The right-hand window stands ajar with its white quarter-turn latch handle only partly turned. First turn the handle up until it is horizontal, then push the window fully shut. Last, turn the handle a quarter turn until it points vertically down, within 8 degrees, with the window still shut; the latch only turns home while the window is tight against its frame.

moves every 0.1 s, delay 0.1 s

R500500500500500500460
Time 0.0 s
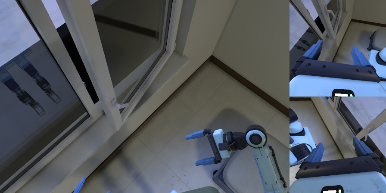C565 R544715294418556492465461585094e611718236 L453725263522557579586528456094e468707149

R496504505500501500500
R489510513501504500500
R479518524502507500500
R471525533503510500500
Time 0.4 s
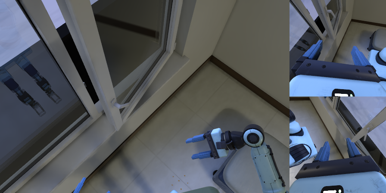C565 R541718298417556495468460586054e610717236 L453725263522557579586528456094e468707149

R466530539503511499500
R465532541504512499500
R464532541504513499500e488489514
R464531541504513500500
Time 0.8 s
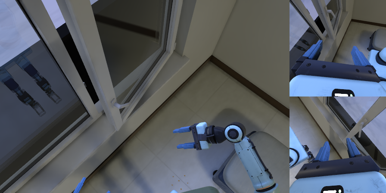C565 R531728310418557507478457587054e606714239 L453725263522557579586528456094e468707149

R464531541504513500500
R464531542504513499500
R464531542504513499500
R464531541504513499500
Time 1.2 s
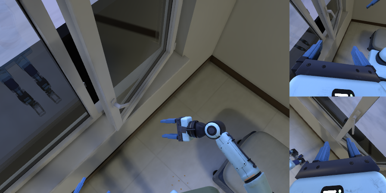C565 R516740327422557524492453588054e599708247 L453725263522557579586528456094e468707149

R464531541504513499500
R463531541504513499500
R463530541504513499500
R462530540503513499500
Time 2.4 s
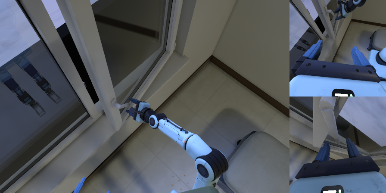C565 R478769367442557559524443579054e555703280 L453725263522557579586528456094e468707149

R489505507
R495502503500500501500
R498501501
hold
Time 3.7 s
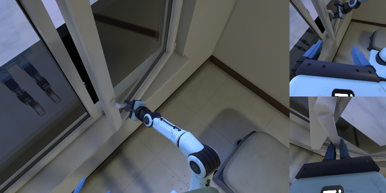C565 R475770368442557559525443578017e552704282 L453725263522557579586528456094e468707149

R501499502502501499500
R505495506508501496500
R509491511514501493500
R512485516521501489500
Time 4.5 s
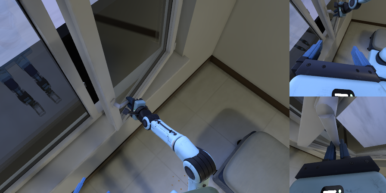C565 R478766372450549572515424563017e547702278 L453725263522557579586528456094e468707149

R509474515527501486500e479497485
R508473514527500486500e479498485
R506473512527500486500e480499487
R505473510527500485500e480500488
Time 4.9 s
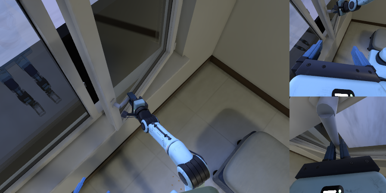C565 R480759376457537582501409542017e541701273 L453725263522557579586528456094e468707149

R504473508526500485500
R502472507527500485500
R501472505526500486500
R500475503524500487500
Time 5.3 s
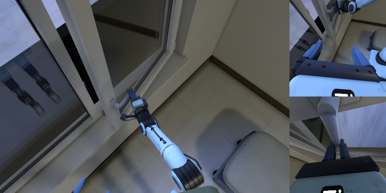C565 R481753378461523589487403519018e536701269 L453725263522557579586528456094e468707149

R500479502519500490500
R500485501511500495500
R499493501504501499500
R493500504498502502500
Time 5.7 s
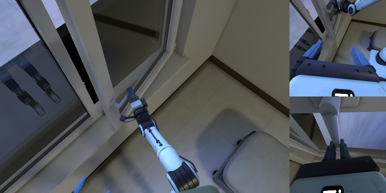C565 R481749378463515592478403507018e532701267 L453725264522557579586528456094e468707149

R486505508495504503500
R476505514496505502500
R468506519498506501500
R465506523498507500500
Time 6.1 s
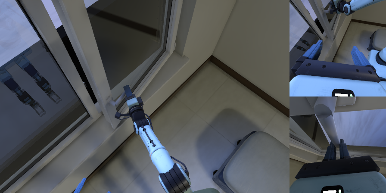C565 R476749381468517593482402512016e525704267 L454725263522557579586528456094e468707149

R466506523498507500500
R470506522498507500500
R475506520499506500500
R480506517499505500500
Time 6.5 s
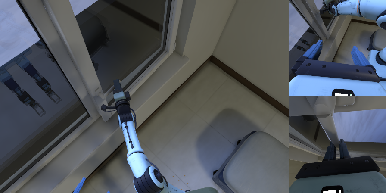C565 R462749391477517596484402514016e499721266 L453725263522557579586528456094e468707149

R485506514499504500500
R489506511499504500500
R492506508
R494506506
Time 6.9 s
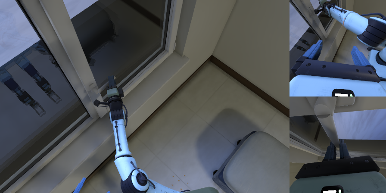C565 R456749395481517597485402514016e488735267 L453725263522557579586528456094e468707149

R495506505498502500500
R495507504498501500500
R492508504
hold
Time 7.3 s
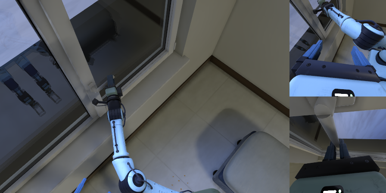C565 R456749396482517597485402514016e486738267 L454725263522557579585528456094e468707149

hold
hold
R492513503493500505500
R492518502488501510500
R490525501482501516500
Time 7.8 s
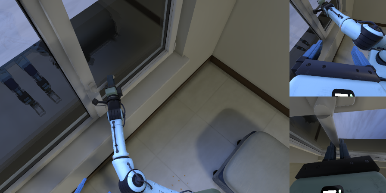C565 R456749396482517597486402515017e486738267 L454725263522557579585528456094e468707149

R489532499478500519500
R487534497476499520500
R485533495476499519500
R483532494476499519500
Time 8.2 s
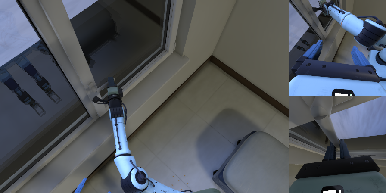C565 R455756395477532592507406535018e489735270 L454725263522557579585528456094e468707149

R481531492476499519500
R479530490476499520500
R478528488476498520500
R476527487476498520500
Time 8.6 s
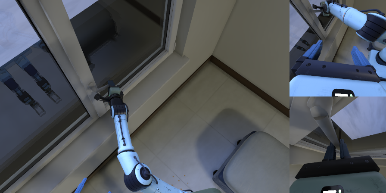C565 R453763393469546584524419553018e493731273 L454725263522557579585528456094e468707149

R475525485476498520500
R474523484476498520500
R472521483477498520500
R471519481477498520500
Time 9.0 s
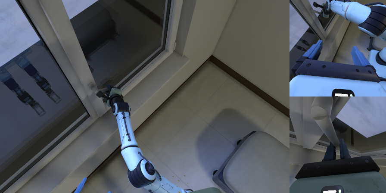C565 R450768389461554574537436567018e496729275 L454725263522557579585528456094e468707149

R471517480477497520500
R470514479477497520500
R469512478477497520500
R469510477477497521500
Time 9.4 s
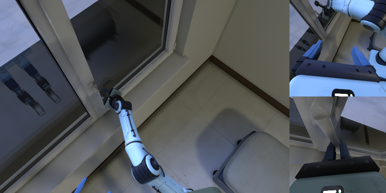C565 R445772384448559561549462579018e501726279 L454725263522557579585528456094e468707149

R468507477477497521500
R469505477478497520500
R470502478480497519500
R472500480482497517500
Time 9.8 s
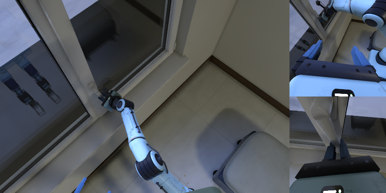C565 R440774379436559549554489584018e504725283 L454725263522557579585528456094e468707149

R475499483485497514500
R477498485487497512500
R479498487490498510500
R480497488491498509500
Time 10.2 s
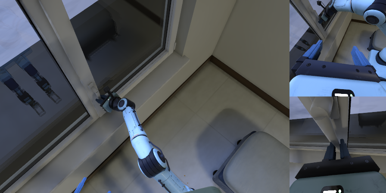C565 R437775377430557543554504584018e506724284 L454725263522557579585528456094e468707149

R483497490
R489498495498498502500
R496498499503498498500
R498498500503498497500
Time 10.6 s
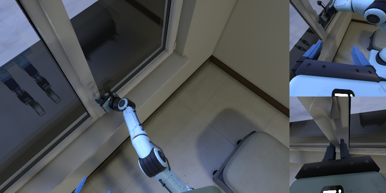C565 R437775376430557543554502584017e506724284 L454725263522557579585528456094e468707149

hold
hold
hold
R499500500499500500540
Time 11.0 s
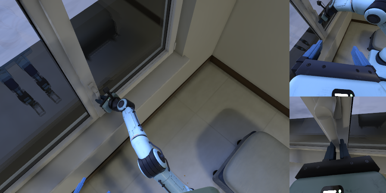C565 R437775376431557544553500585017e506724284 L454725263522557579586528456094e468707149

R503497498500500500540
R514490492499500499540
R524475486499500500537
R533462480e526467477
